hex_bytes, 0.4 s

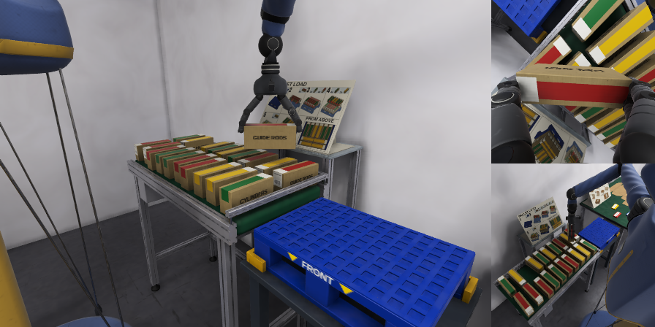R 81 158 919, 0 100 1, -99 0 10, 152, tips 0 -97 173, 15 100 172, -15 100 172. Base. Camera 372, -1 30 96, 100 2 0

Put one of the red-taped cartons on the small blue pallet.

C5041D7E67FA81BA64000800800800800800800800800800800801802
